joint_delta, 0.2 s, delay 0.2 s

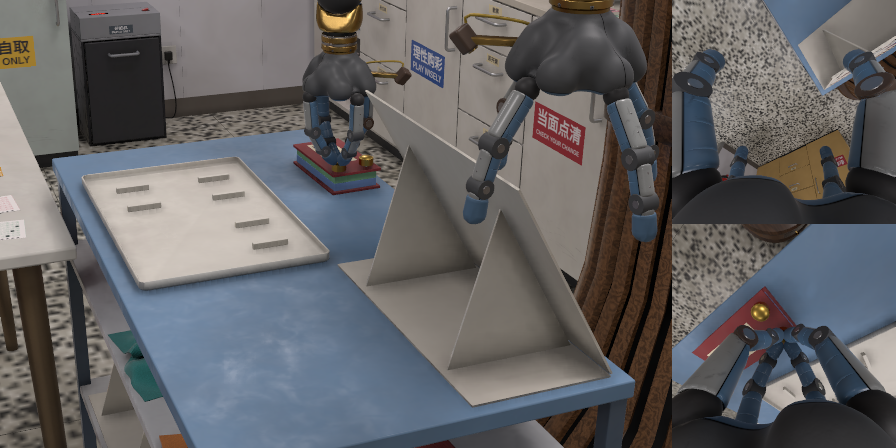R joints 94 48 -130 110 36 -77 37, 421 -327 68, 0 1 -100, 100 3 1, 6, tips 0 -13 179, 13 -1 179, 1 12 179, -14 0 179. L joints -30 51 83 102 -52 -103 26, 612 451 299, 0 0 -100, 0 -100 0, 195, tips 0 110 179, 110 0 179, 0 -110 179, -110 0 179. Torso joints 665. Base. Camera 1330 1234 689, -46 -80 -38, -87 50 1

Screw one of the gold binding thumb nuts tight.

R628387512493422418879500t500500500i500501501m498501501r505500498 L500500500499500501501500 B500500500
